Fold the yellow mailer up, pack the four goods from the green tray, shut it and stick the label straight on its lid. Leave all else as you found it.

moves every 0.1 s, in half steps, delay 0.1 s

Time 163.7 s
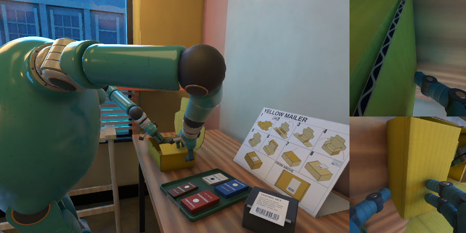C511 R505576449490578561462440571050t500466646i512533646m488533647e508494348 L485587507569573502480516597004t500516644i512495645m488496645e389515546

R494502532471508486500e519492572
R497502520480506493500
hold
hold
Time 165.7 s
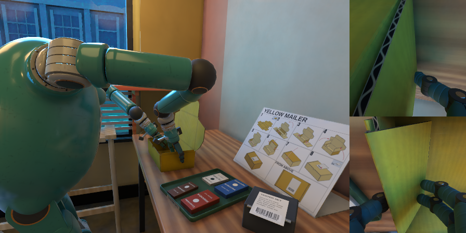C511 R502585454532594512465500594030t500476645i512526646m488520646e512496388 L485587507568573502481516597004t500516644i512495645m488496645e389515546

Rt500510498i500494499m500494499
R500508500503502492500t500511497i500494498m500494498
R498514500506502478500t500511497i500494499m500493498
R496520498508500469500t500511497i500494499m500492498e492526525 L500504498
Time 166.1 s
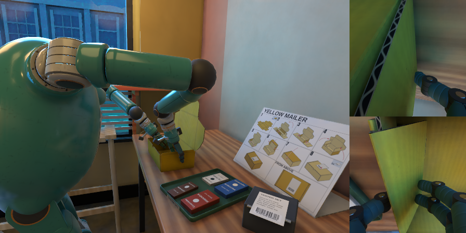C511 R502586454537592512466501594023t500479644i512521645m488517645e511498389 L485587508568573502480516597004t500516644i512495645m488496645e389515546

R496522496510500467500t500512496m500492498
R496518496512500469500t500513496i500494499m500492498
R496514496514498473500t500513496i500494499m500492498
R496512498511498481500t500513496i500494499m500491498
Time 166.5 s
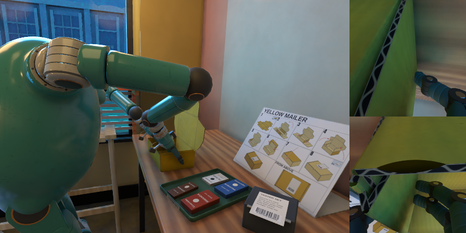C511 R502588453557580519466502594016t500482644i512518645m488514645e510504393 L485587507568573502480515597004t500516644i512495645m488496645e389515546

R496508502505498492500t500514496i500493499m500490497
Rt500514495i500493498m500489496
Rt500516494i500493498m500488495
Ri500493498
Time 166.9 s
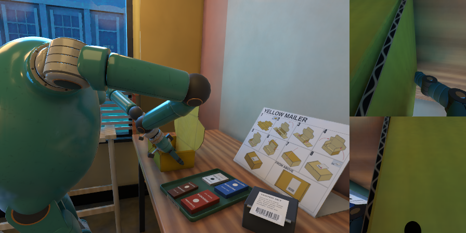C511 R502589453562575522466501594011t500485644i512514644m488512645e509506393 L485587508568573502480515597004t500516644i512495645m488496645e389515546

R498504504t500517493m500488495
R498504502502498502500i500493498m500487495
R500502498510492505500t500517492i500493497m500487494
R500502494516486507500t500518492i500491497m500484494
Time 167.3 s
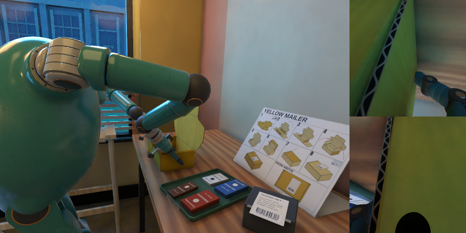C511 R502589453561576523465500594008t500487643i512513644m488511645e510506391 L485587508568573502480515597004t500516644i512495645m488496645e389515546

R501502492520482507500t500518492i500490497m500483493
R501502492518484505500t500517492i500490496m500482491
R498502496512490505500t500517492i500489495m500480490 Lt500475487i500516492
Rt500517492i500487495m500479489
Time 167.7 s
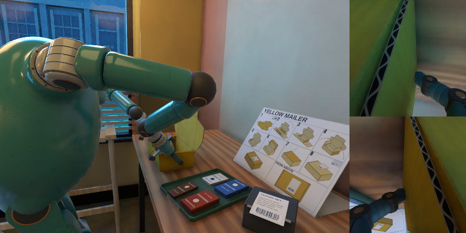C511 R502589451555574538456488589003t500491642i512512645m488511646e511505382 L485587508568573502480515597004t500516644i512495645m488496645e389515546

hold
R500500502500500500500t500518491i500486494m500477488
L500504498500498502500t500482492i500511495m500518490
Rt500520490i500485493m500476487 L498502500502496502500t500495498i500503499m500506498
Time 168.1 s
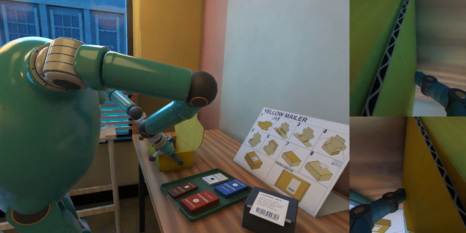C511 R502589451554574540454486588003t500491642i512511645m488510646e511505380 L485587508568573503480515597004t500516644i512495645m488496645e389515546

L498502502506492502500t500501500i500499500m500499500
L496500504508490503500t500502500i500498500m500498500
L496500506508490503500t500503500i500497500m500497500
Ri500484492m500475486 Lt500504500i500495500m500495500
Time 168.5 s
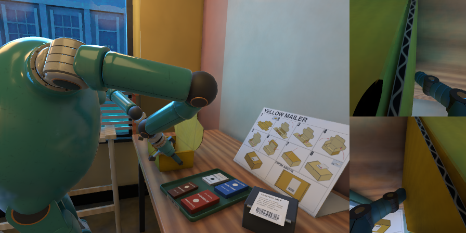C511 R502589451554574540454486588003t500491642i512511645m488511646e511505381 L484587508567574509475511596009t500518644i512493646m488493646e390516545

R502502498 L500496502502496504500t500511501i500482500m500482500
L502480500499496518500t500508501i500480500m500479500
L504464498498496532500t500503501i500488500m500485500
L506454500493496538500m500495500
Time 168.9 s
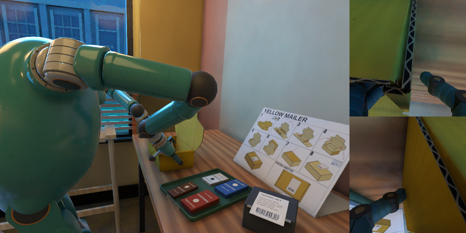C511 R502589451554574540454486588003t500491642i512512645m488511646e511505381 L484583508557581512470507595036t500527645i512475646m488474646e396509545

L506452502487498537500m500501500
L504448502483500537500i500501500
Rt500519490m500474485 L506448498479502535500
L511454485474502524500
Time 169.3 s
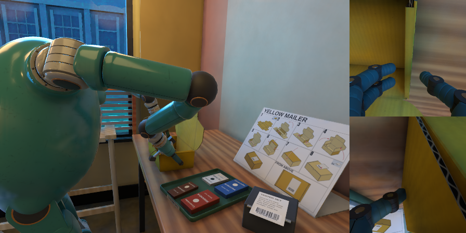C511 R502589451554574540455486588003t500491642i512512645m488511646e511505381 L485572508534594502468510594035t500526646i512475646m488475646e403496543

L516464469469502514500
L521474453466500500500
L526484444465498491500e498518500
L526488440463498487500e498524500
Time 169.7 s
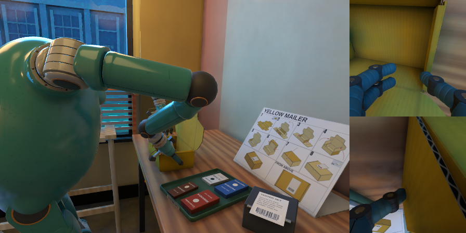C511 R502589451554574540455486588003t500491642i512512645m488511646e511505381 L489566499532592479468532590034t500526646i512475646m488475646e405497542

L529486438463498485500
L529488438463498485500
Rt500518491m500473484 L529488438463498485500
L528488440463498485500
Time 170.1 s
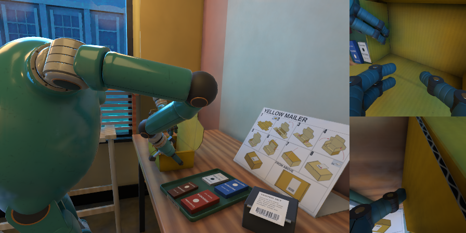C511 R502589451554574540454486588003t500491642i512512645m488511646e511505381 L496562485541579456472558577034t500526646i512475646m488475646e404505541

L528488440463498485500
L529490438463498485500
L529490436463498485500
L529490434465496485500e506558472
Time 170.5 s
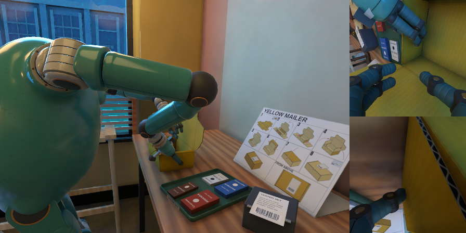C511 R502589451554574540454486588003t500491642i512511645m488511646e511505381 L501560473549562439478576560034t500526646i512475646m488475646e404514539

L531494430465498485500e511560465
L534502422471498488500
L536514418478498492500
L534520422
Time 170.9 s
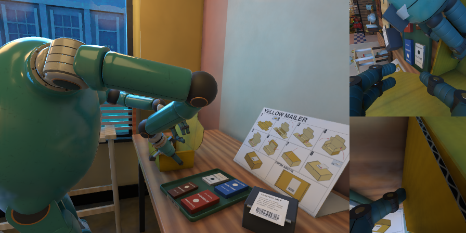C511 R502589451554574540454486588003t500491643i512511645m488510646e511505381 L509559458555542428484590541034t500526646i512475646m488475646e407527531

L527522436496500498500
L515514463
L505506488
Rt500517492i500483491m500473483
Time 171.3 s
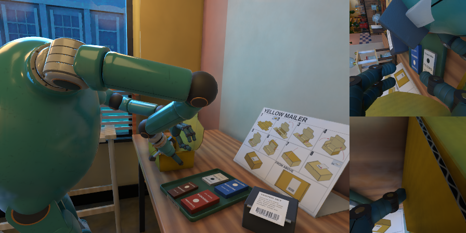C511 R502589451554574540454486588003t500491643i512511645m488510646e511505381 L513562447555539426486592538034t500526646i512475646m488475646e414533522

hold
hold
L500502500
L504512504
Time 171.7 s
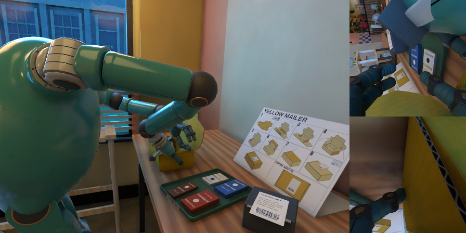C511 R502589451554574540455486588003t500491643i512511645m488510646e511505381 L513562447556539427486591538034t500526646i512475646m488475646e414533521

L507524509500502500500
L505528508
L501526508
L499522508
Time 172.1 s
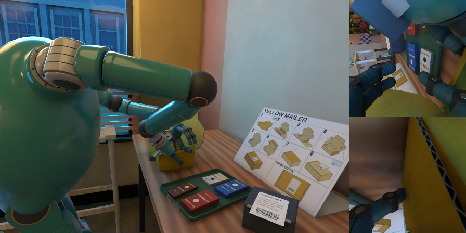C511 R502589451554574540455486588003t500491643i512511645m488510646e511505381 L514566448555539426486592538029t500521644i512475646m488475646e413536519

Lt500507501
Lt500510502
L502516502500500500500t500512502
Lt500514502
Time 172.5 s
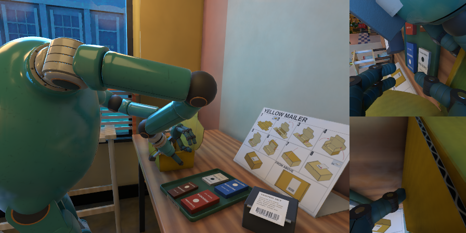C511 R502589451554574540455486588003t500491643i512511645m488510646e511505381 L514566448555540427485591538027t500518644i512475646m488475646e414535520

L500516502t500515502
Rm500472483 Lt500516502
Rt500513495i500487494m500478488 Lt500516502
Rt500504498i500496498m500492496 L500524504t500517502
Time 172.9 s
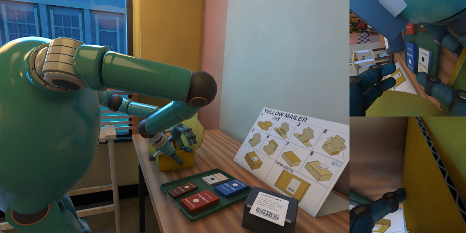C511 R502589451554574540455486588003t500491643i512511645m488510646e511505381 L514566448555540427485591539030t500521644i512475646m488475646e414535520

Rt500499500i500501500m500501500 L500532506
Rt500498500i500502500m500502500 L500536506t500517502
L500540506t500518502
Lt500519503
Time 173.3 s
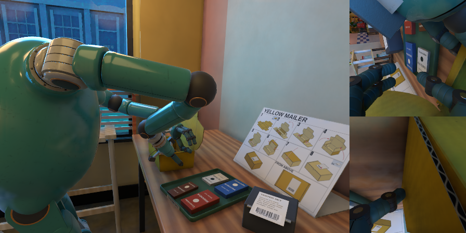C511 R502589451554574540455486588008t500488643i512514645m488513646e511505381 L514567449555541427485591539030t500522644i512475646m488475646e414535519

Lt500520503
Lt500522503
Rm500499499
Lt500523502
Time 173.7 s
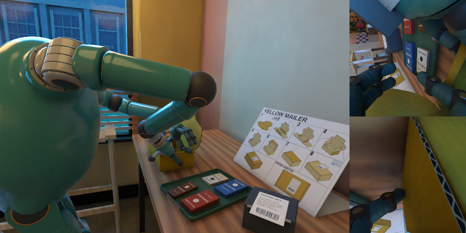C511 R502589451554574540455486588009t500488643i512514645m488513646e511505380 L514567449555541427484591539031t500522645i512475646m488475646e414535519

hold
R506498502 Lt500524501
R508498503
Rt500501499 Lt500525501
hold
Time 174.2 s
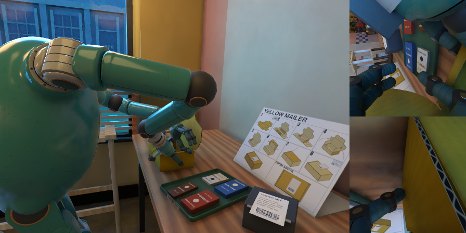C511 R502589451554574540454486588008t500488643i512514645m488513646e511505380 L514567448555541428484590540032t500524645i512475646m488475646e414535520

Rm500498500 Lt500525501
hold
Rt500490501i500508500m500509500 L500526504e493518491
Rt500477502i500518501m500521500 L502500498t500525500
Rt500470502i500526502m500529500 L497478512
Rt500479501i500520501m500521500 L483462543
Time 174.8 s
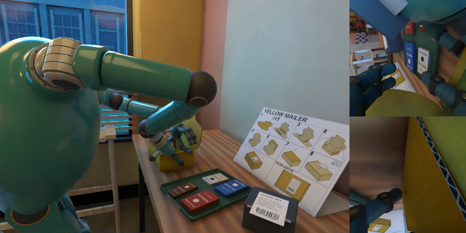C511 R502589451554574540455486588035t500474644i512525646m488526646e512505380 L515565448555542427484590540045t500537646i512475646m488475646e415532521

R500498504496504498500t500489501i500512500m500511500 L465454570500504498500t500506500
R500500506490512495500e495498538 L456456585508508501500t500486500
R502502504488514497500 L456470587516512503500t500480500
R502504502492510499500 L460482577524516506500t500482499e479448543
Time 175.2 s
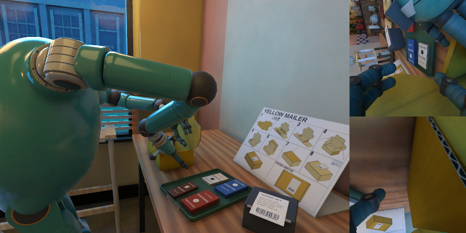C511 R503588452557574536458489590066t500458645i512541647m488541646e511504384 L509557461553543427486589543053t500545646i512475646m488475646e408528530

R502496500494504506500 L465492566529520508500e492442533
R502480500487504517500 L468496558531520508500
R502464500482506529500 L470500554533520508500t500498500
R502456502483504535500 L470500554533520508500
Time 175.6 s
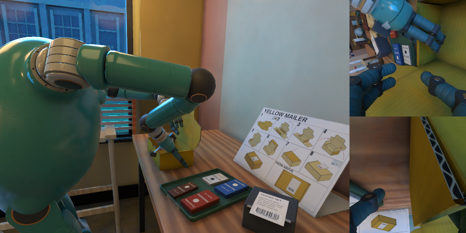C511 R504586452555579527463494593067t500457646i512541646m488541646e511501387 L500554476542560432489578561036t500527645i512475646m488475646e405517538

R504452500487500537500 L470498556531520508500
R506452500491498539500 L470500554531518508500
R504454494493502538500 L470498552533518508500
R503460482496510534500 L470498552533520508500e504454506
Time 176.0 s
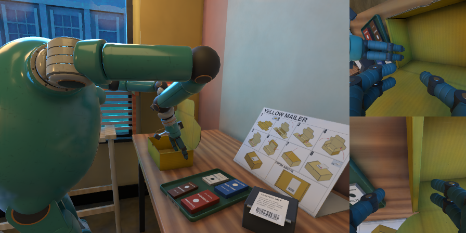C511 R504575452529594518466493594067t500457646i512541646m488541646e512485379 L492554489527579445496558582034t500526645i512475646m488475646e405505541

R502470468496520528500 L470498554531520508500e504456506
R503484456497530520500e497480462 L470498554531520508500
R502494448495534514500 L468500554533520508500
R502494444495536510500 L468498552533520508500
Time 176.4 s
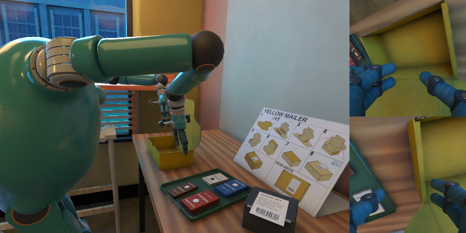C511 R504569445514598512483490598067t500457646i512541646m488541646e512480370 L486553501516592463506536593034t500526645i512475646m488475646e404496542

R502496442495538512500 L468502552531518508500
R502494442495538512500 L470498552531518508500
R505496436493534512500 L470498552533520508500
R510500423493530512500 L470498550531520508500
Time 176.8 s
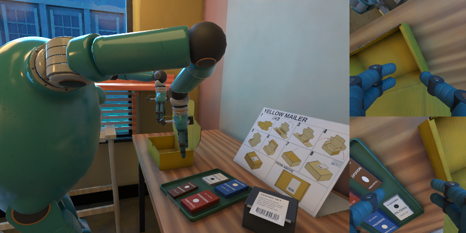C511 R505567432508600505511494599067t500457646i512541646m488541646e510479360 L479553512507599485518514597034t500526645i512475646m488475646e403490543

R514506413493518512500 L475500540526514506500
R519512409493496510500 L487500519514508503500
R522518419495476508500 L498500504504502502500
R523520437498464504500e481494455
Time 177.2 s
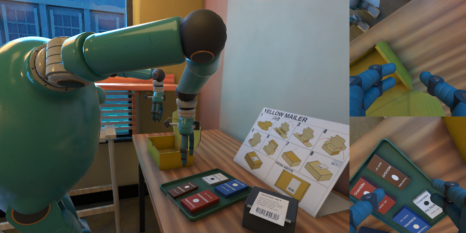C511 R507568416502600501520499598067t500457646i512541646m488541646e507478348 L474553519503600500526500596034t500526645i512475646m488475646e402488544

R520520451498462502500e486494471 Le502496500
R517518461498462500500
R517516465500462500500
R517518465500460500500
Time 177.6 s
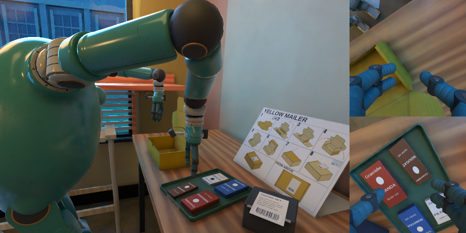C511 R511572404500600500493500600067t500457646i512541646m488541646e503477340 L474553519502600500526500596034t500526645i512475646m488475646e403487544

R517518465500460500500
R516518467500462500500
R517518465498462500500
R517518465498462500500
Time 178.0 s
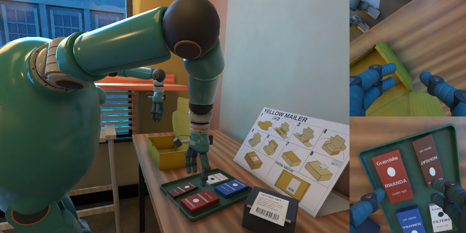C511 R515576397499600500465500594067t500457646i512541646m488541646e501478335 L474553519502600500526500596034t500526645i512475646m488475646e403488543

R514514473500468500500
R507508486
R502502498500496498500
hold
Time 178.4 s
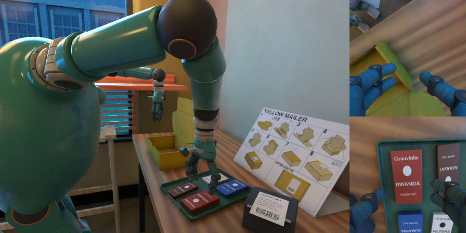C511 R518579391499600500446500584067t500457646i512541646m488541646e499478333 L474553519502600500526500596034t500526645i512475646m488475646e403488543

R498500500500500500500
hold
R500500500
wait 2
R498500500
R496500500
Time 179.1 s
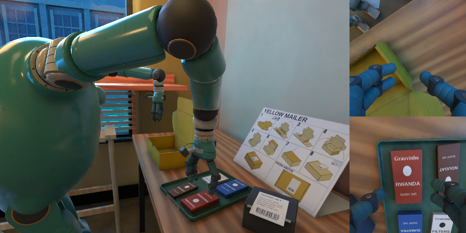C511 R517579391500600500445500584067t500457646i512541646m488541646e499478333 L474553519502600500526500596034t500526645i512475646m488475646e403488543

hold
hold
hold
R502518500
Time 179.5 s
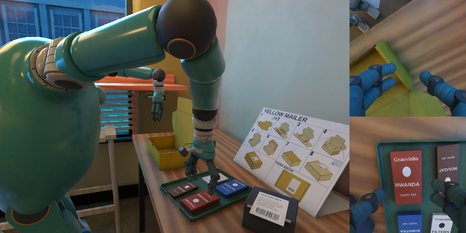C511 R517579391500600500445500584067t500457646i512541646m488541646e499478333 L474553519502600500526500596034t500526645i512475646m488475646e403488543

R502534502
R502542502
R502538502
R502534500
